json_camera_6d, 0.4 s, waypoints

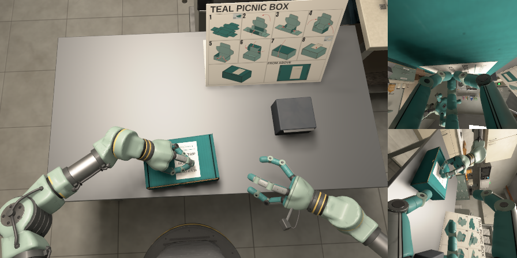R 174 131 825, -86 -35 36, 12 -84 -52, 90, tips 0 -53 147, 46 27 147, -46 27 147. L -20 105 925, 71 29 64, -20 -79 58, 5, tips 0 11 144, 7 -7 147, -9 -7 149. Base. Camera 1016, 0 -25 -97
{"right": {"position": [0.174, 0.131, 0.825], "rotation": [-0.493, 0.405, -0.770, 0.125, -0.843, -0.523], "gripper": 0.090, "thumb": [0.000, -0.053, 0.147], "index": [0.046, 0.027, 0.147], "middle": [-0.046, 0.027, 0.147]}, "left": {"position": [-0.020, 0.105, 0.925], "rotation": [-0.672, 0.541, 0.506, -0.203, -0.791, 0.577], "gripper": 0.005, "thumb": [0.000, 0.011, 0.144], "index": [0.007, -0.007, 0.147], "middle": [-0.009, -0.007, 0.149]}, "base": [0.000, 0.000, 0.000]}

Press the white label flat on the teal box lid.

{"right": {"position": [0.174, 0.130, 0.826], "rotation": [-0.493, 0.404, -0.771, 0.125, -0.843, -0.522], "gripper": 0.090, "thumb": [0.000, -0.053, 0.147], "index": [0.046, 0.027, 0.147], "middle": [-0.046, 0.027, 0.147]}, "left": {"position": [-0.016, 0.131, 0.918], "rotation": [-0.672, 0.541, 0.505, -0.202, -0.791, 0.577], "gripper": 0.029, "thumb": [0.000, -0.014, 0.126], "index": [-0.028, 0.015, 0.111], "middle": [0.027, 0.015, 0.111]}, "base": [0.000, 0.000, 0.000]}
